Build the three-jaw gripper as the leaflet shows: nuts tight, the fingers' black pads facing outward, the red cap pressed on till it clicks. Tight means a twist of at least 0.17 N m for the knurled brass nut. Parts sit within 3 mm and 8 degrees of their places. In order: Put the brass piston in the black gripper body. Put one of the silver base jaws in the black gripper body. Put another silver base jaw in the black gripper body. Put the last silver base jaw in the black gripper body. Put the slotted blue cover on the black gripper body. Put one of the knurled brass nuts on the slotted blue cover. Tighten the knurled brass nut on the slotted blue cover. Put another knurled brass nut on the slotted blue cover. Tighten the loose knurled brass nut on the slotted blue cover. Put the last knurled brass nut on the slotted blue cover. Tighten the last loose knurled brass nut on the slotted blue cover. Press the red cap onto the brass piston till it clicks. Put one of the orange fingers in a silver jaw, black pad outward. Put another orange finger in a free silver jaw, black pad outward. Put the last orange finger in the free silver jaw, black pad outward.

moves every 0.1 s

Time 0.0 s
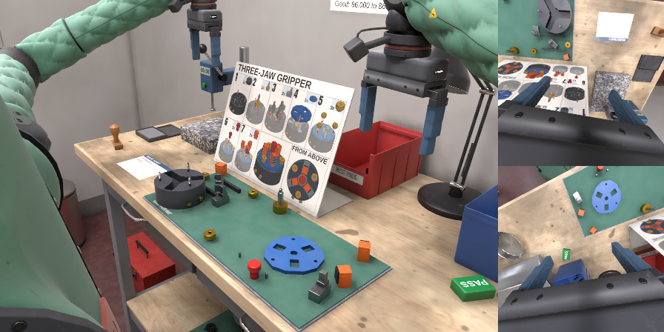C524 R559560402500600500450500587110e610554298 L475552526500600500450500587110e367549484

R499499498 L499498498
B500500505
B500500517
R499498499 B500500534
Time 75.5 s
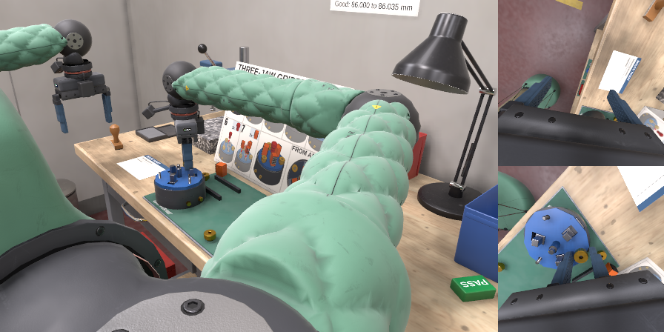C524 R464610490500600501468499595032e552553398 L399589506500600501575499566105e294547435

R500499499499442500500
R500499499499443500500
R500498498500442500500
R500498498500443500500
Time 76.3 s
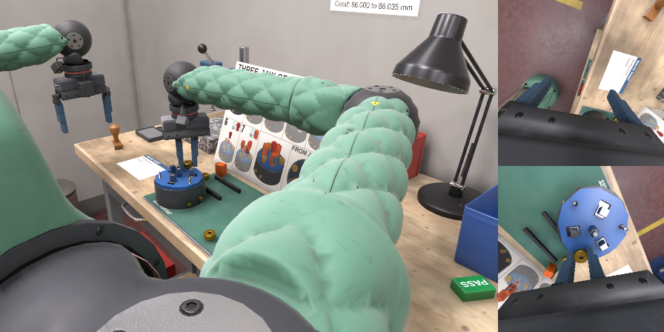C524 R464611490500600500406500466023e552551398 L399589506500600501575499566105e294547435

R500498498
hold
hold
R500498498500523500500
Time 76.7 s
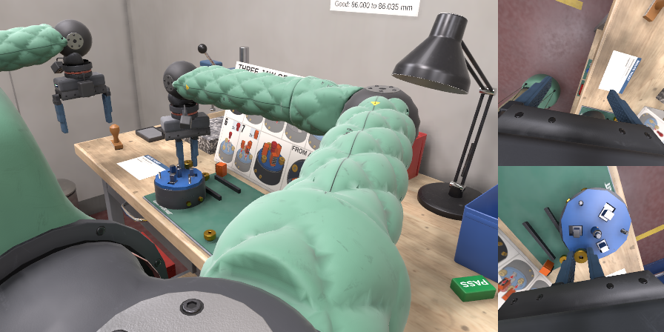C524 R464611490500600500408500461022e552551398 L399589506500600500575499566105e294547435

R500498498500545500500
R500498498500556500500e494508502
R500498498500556500500 Le503501504
R500498498500557500500
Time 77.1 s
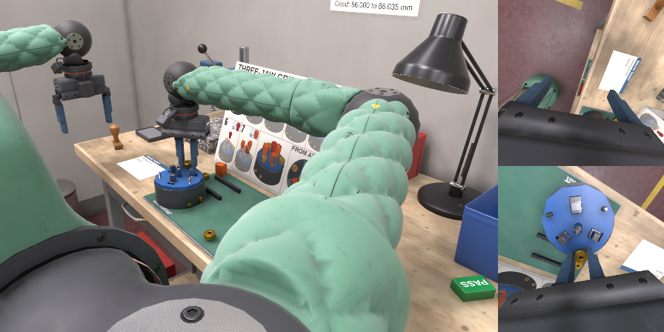C524 R464611490500600500405500532022e552552398 L399589506500600500575499566105e294548435

R500499498501556500500e493505503
R500499498501557500500
R500499498500556500500
R500499498500557500500
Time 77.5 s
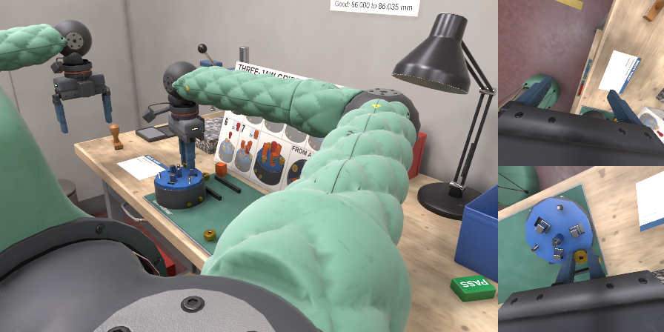C524 R464611490500600500457500590022e552552398 L399589506500600501575499566105e294547435

R500499498500557500500
R500499499500557500500e493508502
R500499499500557500500
R500499499501557500500
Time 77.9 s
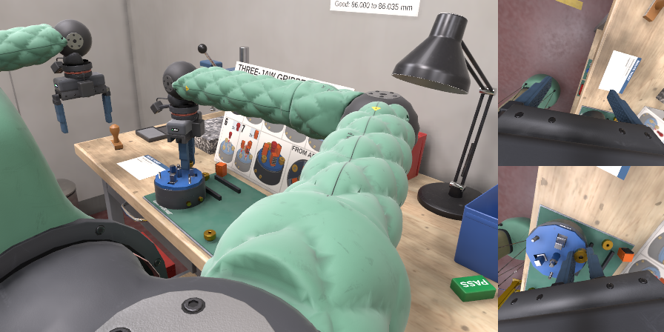C524 R464611490500600500538500593022e552553398 L399589506500600501575499566105e294547435

R500499498501556500500
R500499498501556500500
R500499498500557500500
R500499498500556500500
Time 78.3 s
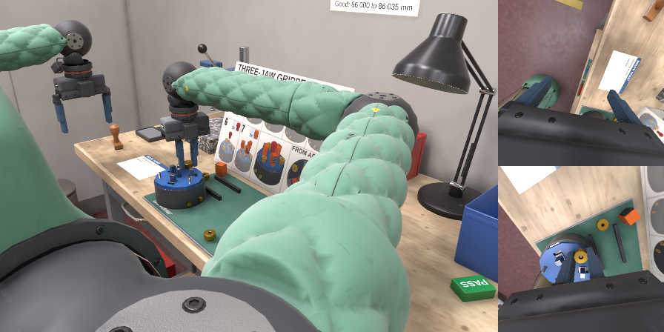C524 R464611490500600500589500546022e552554398 L399589506500600500575499566105e294547435

R500499498501556500500e491510504
R500499498500556500500
R500499498500557500500
R500499498500558500500
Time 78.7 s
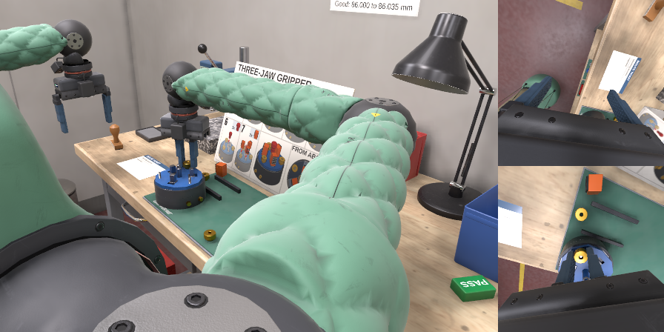C524 R464611490501600500591499458022e551556398 L399589506500600500575499566105e294546435

R500499498500557500500
R500499498500557500500
R500499498500557500500
R500499498500556500500
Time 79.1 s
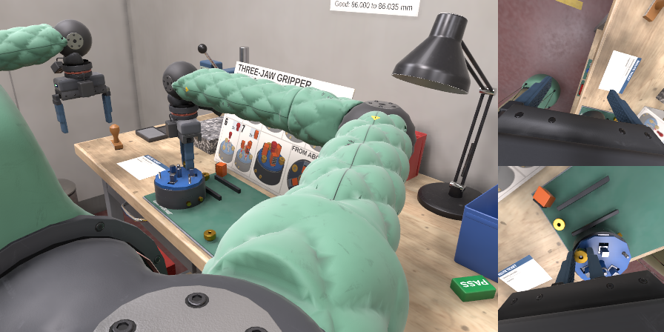C524 R464611490500600500531499405022e551557398 L399589506500600500575499566105e294546435

R500499498500556500514
R500499498500542500509
R500499498500521500500
R500498499500505500500
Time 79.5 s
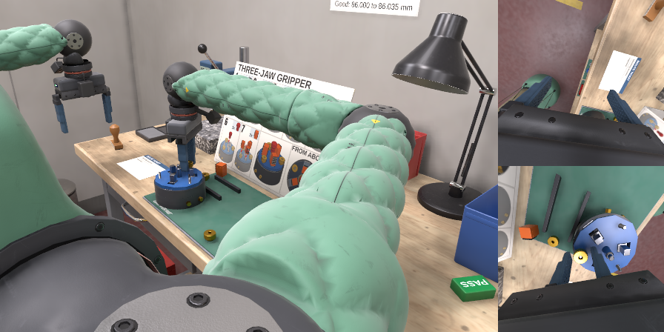C524 R464611490500600499474499404031e551559398 L399589506500600501575499566105e294546435

hold
R500498499500486500500
R500498498500463500500
R501498498500448500500
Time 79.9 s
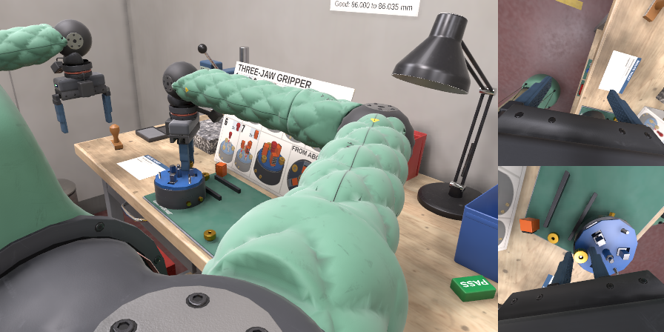C524 R464611490500600499496499400031e551558398 L399589506500600501575499566105e294546435

R501498498501443500500
R501498499501442500500e492502504
R500498499500441500500
R500499498500443500500
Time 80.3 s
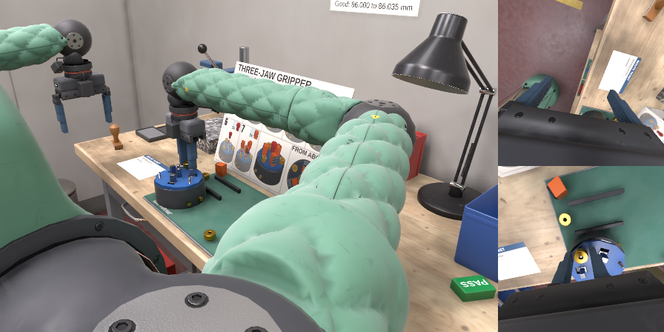C524 R464611490501600500571499430031e551557398 L399589506500600501575499566105e294546435

R500499498500443500500
R500498498500443500500
R500498499500443500500
R500498499500442500500
